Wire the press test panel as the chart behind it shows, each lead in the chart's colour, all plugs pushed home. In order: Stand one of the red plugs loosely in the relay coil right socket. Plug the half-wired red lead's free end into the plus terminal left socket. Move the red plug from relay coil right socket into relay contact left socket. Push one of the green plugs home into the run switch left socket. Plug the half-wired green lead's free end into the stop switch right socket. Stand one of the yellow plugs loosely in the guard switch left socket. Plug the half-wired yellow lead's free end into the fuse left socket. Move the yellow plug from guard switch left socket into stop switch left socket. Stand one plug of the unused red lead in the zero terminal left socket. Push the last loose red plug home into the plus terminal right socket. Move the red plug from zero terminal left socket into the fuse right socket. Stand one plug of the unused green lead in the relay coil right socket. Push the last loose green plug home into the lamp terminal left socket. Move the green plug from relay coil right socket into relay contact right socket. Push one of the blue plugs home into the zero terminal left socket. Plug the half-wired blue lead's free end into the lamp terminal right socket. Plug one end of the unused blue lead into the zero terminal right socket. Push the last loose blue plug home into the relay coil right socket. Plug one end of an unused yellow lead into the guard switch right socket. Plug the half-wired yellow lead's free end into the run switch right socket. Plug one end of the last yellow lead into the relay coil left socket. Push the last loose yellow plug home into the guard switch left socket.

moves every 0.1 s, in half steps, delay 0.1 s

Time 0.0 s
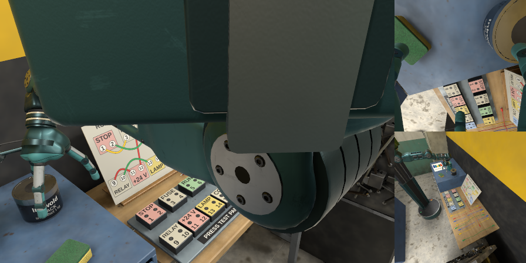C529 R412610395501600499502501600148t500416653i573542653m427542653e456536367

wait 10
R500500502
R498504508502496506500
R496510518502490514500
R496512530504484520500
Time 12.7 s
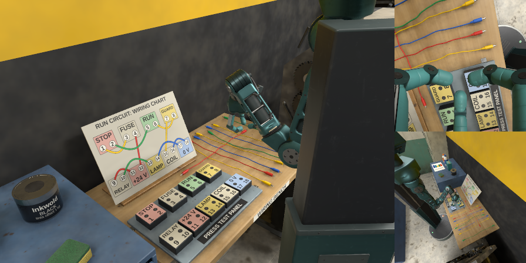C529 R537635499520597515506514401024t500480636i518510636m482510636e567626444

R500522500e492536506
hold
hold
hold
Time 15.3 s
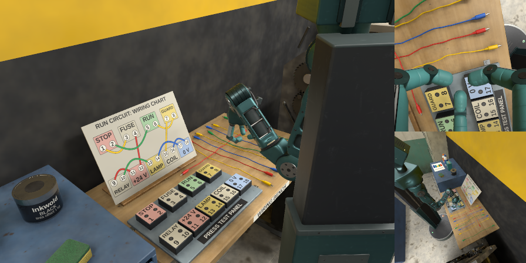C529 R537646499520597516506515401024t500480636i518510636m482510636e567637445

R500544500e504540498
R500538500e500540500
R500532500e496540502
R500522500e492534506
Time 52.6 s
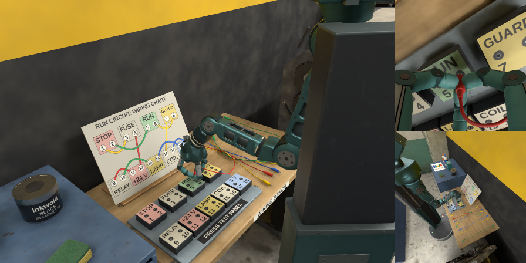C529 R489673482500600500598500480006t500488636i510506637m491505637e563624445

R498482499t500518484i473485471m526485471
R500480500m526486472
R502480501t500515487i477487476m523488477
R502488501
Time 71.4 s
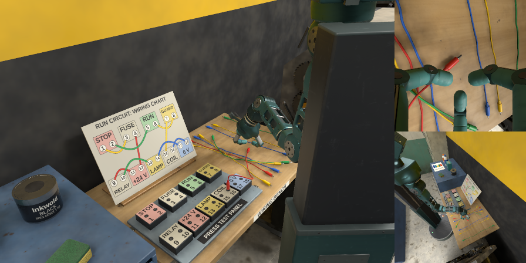C529 R549672540516587547596475513024t500480636i518510636m482510637e574624452

R500518510500498500500
R501536521500494500500
R501548524500490500500
R501552521500490500500
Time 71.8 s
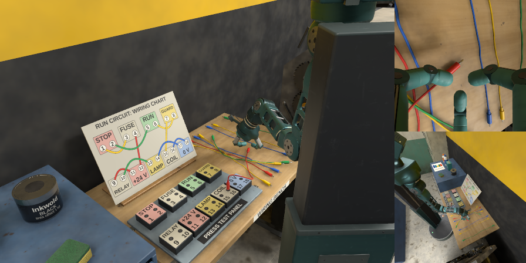C529 R549677543515587548595475516024t500480636i518510636m482510637e573624454

R501544511
R500534503
R500520500
R500510500
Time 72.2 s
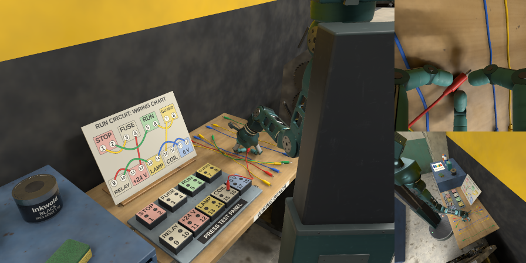C529 R549686545513587548595475519024t500480636i518510636m482510637e573623457

hold
R498504499
Rt500502500i498499500m502499500
Rt500505500i496498500m504498500
hold
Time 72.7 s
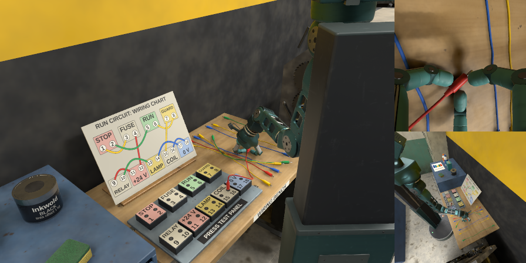C529 R549686545513587548595475519020t500482636i516509636m484509636e573623457

Rt500504500i496498500m504498500
Rt500499500i499499500m501499500
R500502500t500501499i497498498m504498498
Rt500502498i496498497m504498497
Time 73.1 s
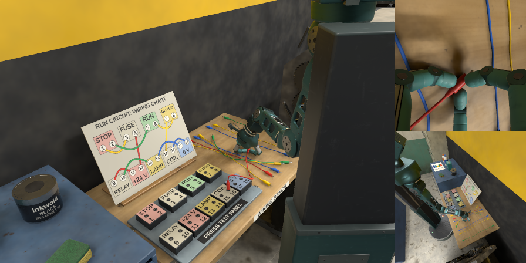C529 R549686545513587548595475519015t500484636i514508636m486508636e573623457

R500496500
R500488500i498499499
R500478500t500503499i498499500m503498499
R501470498t500502499m502499499
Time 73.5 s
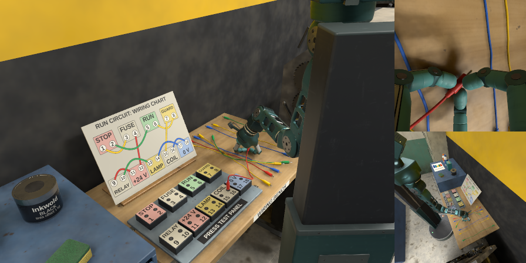C529 R549684545513587548595475519011t500485635i511506634m488507635e573623457

R500466500t500503499m503498499
R500464500m503498498
R500478500t500503499i499499499m504497498
R500494500i498499499
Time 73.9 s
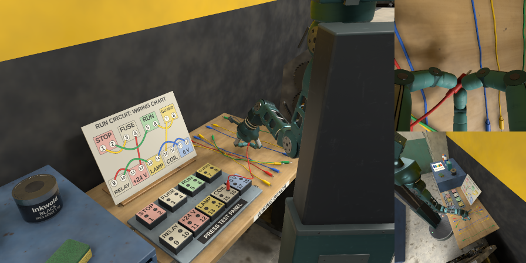C529 R549677545513587548595475519010t500486636i510506634m488507636e573623456

hold
hold
R491484477498494499500t500504498m505497497
R480466452496488499500
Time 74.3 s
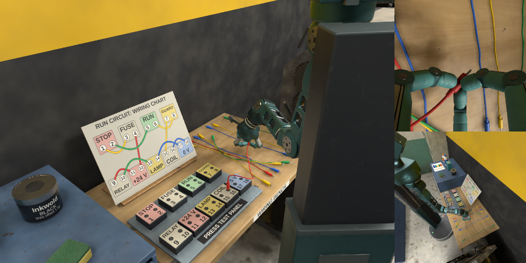C529 R548676543513587548594475521009t500486636i509505633m488507636e573624455

R472454430493484499500
R468444416490480500500t500504497m505496496
R466440410490478500500
R464440408490478500500i498499499m506496495
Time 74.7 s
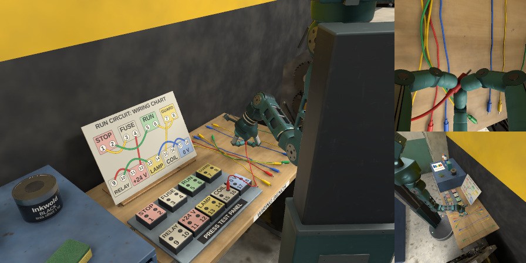C529 R541664526506589544590476536008t500487636i509505633m488507636e575625446

R460440407488478498500m506496496
R456444409488478498500i499499500m505496496
R444454410488478498500m505496496
R433464411490478497500
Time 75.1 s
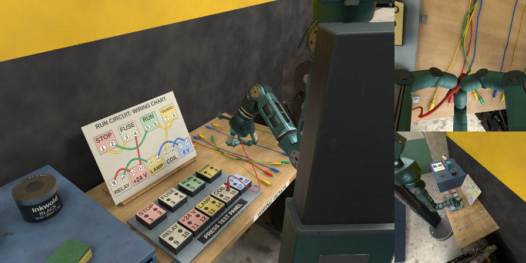C529 R533653508501592539584478550008t500487636i508505633m488507636e575626443

R422476415490476497500
R414486422487476497500t500504498i500500501m504496497
R409494425487478497500m504496497
R410500423488476498500t500503498m504496497
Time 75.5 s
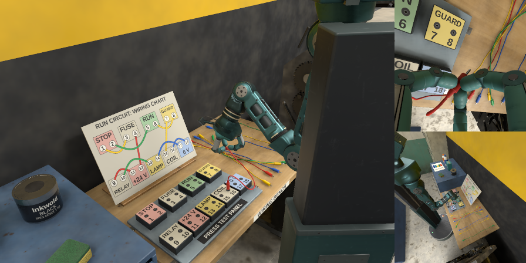C529 R516649489498595532573480565008t500487636i508505633m488507636e571625443

R422500412487476500500i501501501m504496497
R438500402486476499500t500502498i502501501m503496497
R460500392487476497500t500502499m502497498
R476500384487476497500m502497498
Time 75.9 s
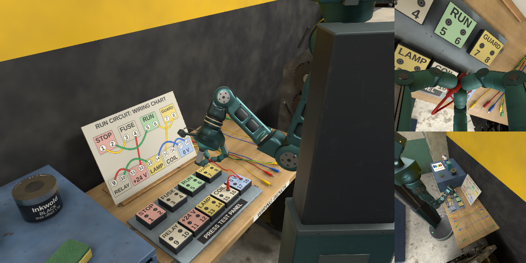C529 R500649466495597522558485580009t500486636i509505634m488507636e564625443

R490500383487474497500t500504498i499500500m504496496
R499500382485474496500i497498498m505495495
R503502383487476494500t500505497m506495495
R503510386487476494500i498499499m505495496
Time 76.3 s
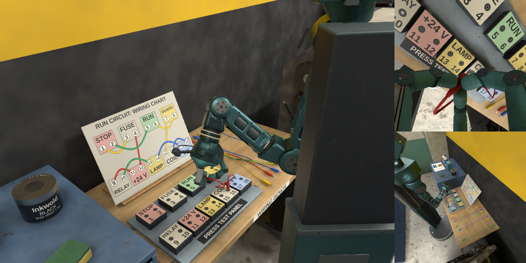C529 R500649440496599513541490591008t500487636i508505633m488507636e564625439

R502538400485476496500i499500500m505495496
R501568420485476496500t500504498i500500501m504496497
R500588453487478494500t500503498i501501501m504496497
R497598485490484497500i501501502m504496497
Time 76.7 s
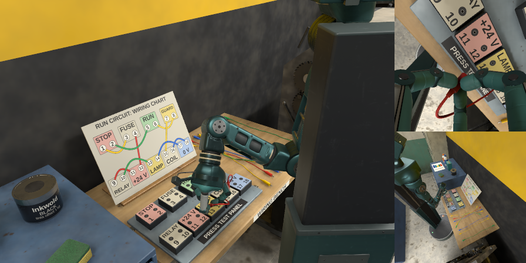C529 R500662422499600503524497597008t500487636i508505634m488507636e567625437

R497586500493492499500i502501502m503496498
R497562503496496499500t500502499m503497498
R493534505m502497498
R490510510t500501499m502498498
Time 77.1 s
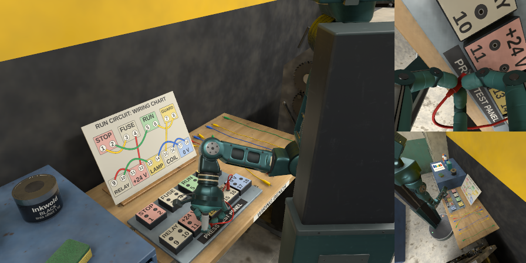C529 R499676423500600500519500598010t500486636i510506635m488507637e568625437

R488494511
R488488511t500502498i499500499m503497497
R487488513t500504498i498499498m505496497
R486490514m505496496
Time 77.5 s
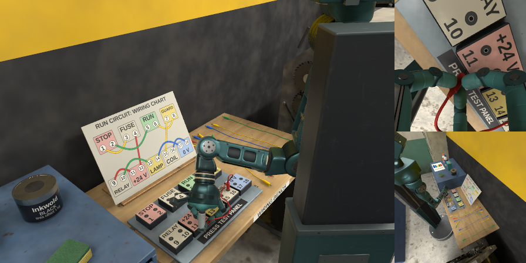C529 R497674425500600499520501598010t500486636i509505635m487507636e565625438

R484492513i498499499
R485496511
R491498508m506497497
R497498503
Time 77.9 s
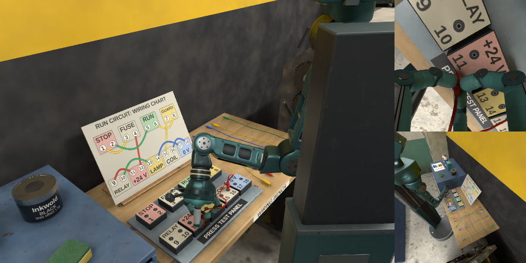C529 R494673427500600499520501598008t500486637i508505634m487507637e562625438

R504490498
R507484495
R498480496
R486480501
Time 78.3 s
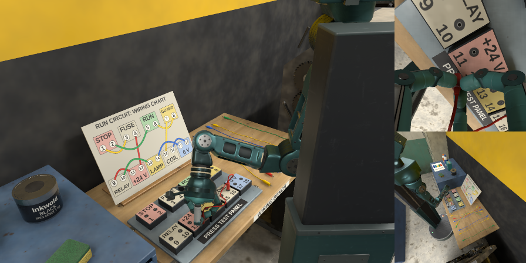C529 R495671427500600500520500598008t500486637i508504634m488507637e563625438

R471488507
R460498511
R460500511
R470500509
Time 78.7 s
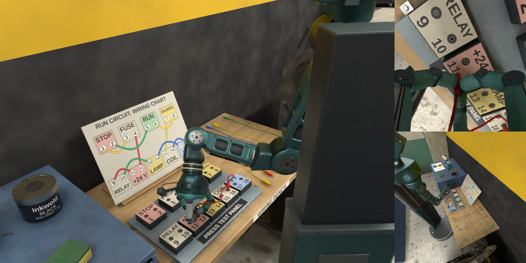C529 R487669429500600500520500598008t500486637i508504634m488507637e555623439

R483500504
hold
hold
R499502502
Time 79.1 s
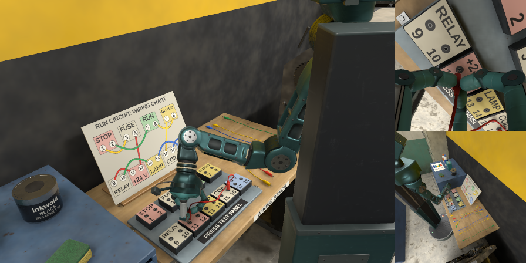C529 R485669429500600500520500598008t500486637i508504634m488507637e553622440

R496506505
R497506503
R502506501
R504508501
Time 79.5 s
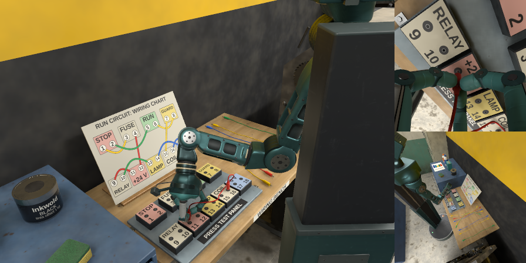C529 R484670430500600500519500598008t500486637i508504634m488507637e553622440

R504508501
R502508501
R500508500
R500510500
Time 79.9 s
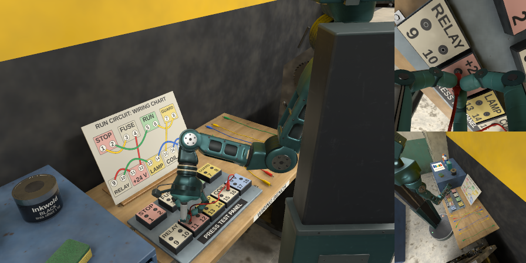C529 R485671430500600500520500598008t500486637i508504634m488507637e553622440

R500510500t500506497i498499499m506496496
R500508500t500506497i497498498m508496495
Rt500507496i496498498m509495494
Rt500508495i496498497m510494493
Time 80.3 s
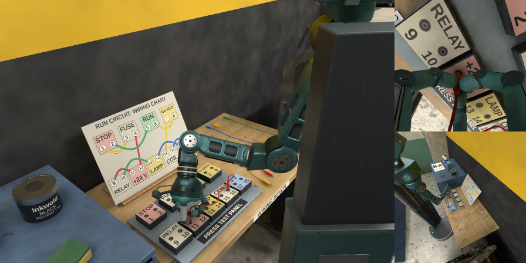C529 R485672430500600500520501598007t500487636i507504633m488507636e553622440

Ri495497496
R500500500t500509495m511494492 B500500500
hold
Ri494497496
hold
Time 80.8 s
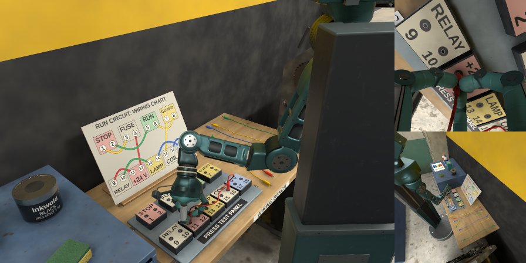C529 R485672430500600500520500598007t500487637i507504633m488507637e553622440

Rt500509494
Rt500507495i497498497m509495493
Rt500501498i502501501m503498497
Rt500497499i507504502m498501499
Rt500496500i508505503m497502500
Rt500496500
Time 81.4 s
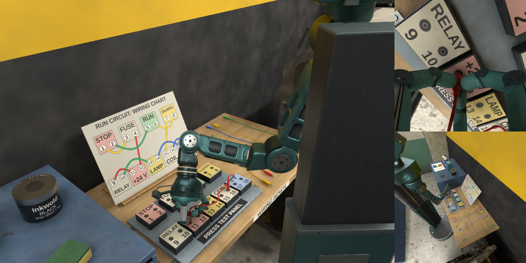C529 R484673430500600500520500598014t500484636i512507635m486508636e553622440

hold
R503498497t500499500
R505494494502500501500t500501500
R507488495
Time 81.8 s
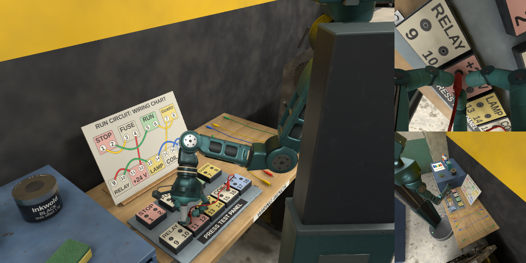C529 R485672429499600500520500598018t500482636i515509636m485509636e554622439

R505484497
R503488497
hold
hold
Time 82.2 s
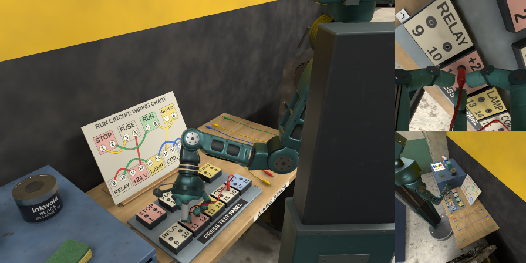C529 R486670429499600500520500598018t500483636i515509636m485509636e554623439

Rt500501500i499499500m501499500
Rt500505500i496498500m504498500
hold
Rt500504500i496498500m504498500
Rt500504500i496498500m504497500
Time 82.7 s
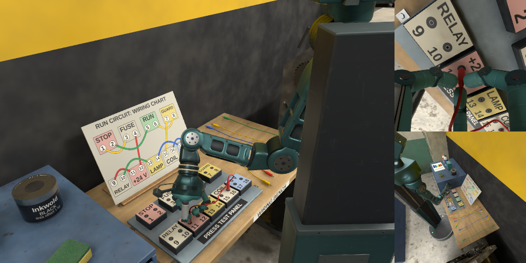C529 R486670429499600500520500598010t500487636i512507636m488507636e554623439

Rt500504500i496498500m504497500
R500498500t500504500i500500499m504497500
R500500500t500507495i489494492m510494492
Rt500516486i478487479m522488478
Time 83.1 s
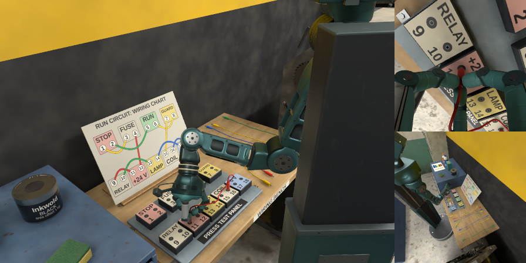C529 R486669429499600500520500598005t500490637i510506636m491505638e554623439

Rt500518484i477486477m524486475
hold
R500504500i476486477m524486474
R500510500t500520482i475485474m526485471
R500514500t500522479i472484470m528484467
